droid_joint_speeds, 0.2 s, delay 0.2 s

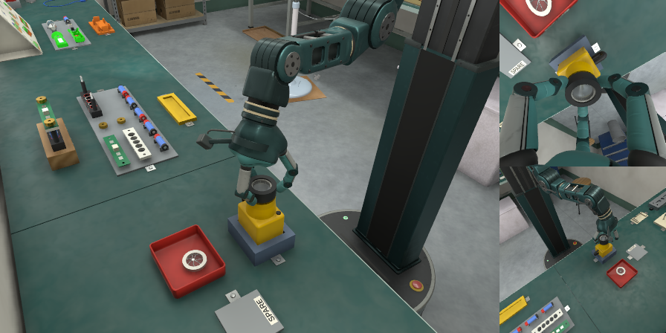R joints -15 30 67 8 -66 166, 558 138 152, -14 -7 -99, -87 -47 15, 53, tips 0 -35 152, 31 18 152, -30 17 152. Torso joints 840. Base. Camera 853 607 636, -39 -68 -62, -87 49 1

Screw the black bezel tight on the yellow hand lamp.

[0.05, 0.04, -0.07, 0.43, -0.12, -0.87, 0.60, 0.000, -0.009, 0.000, 0.013, 0.009, 0.001, -0.012, 0.004, 0.001, 0.000, 0.000, 0.000, 0.00]
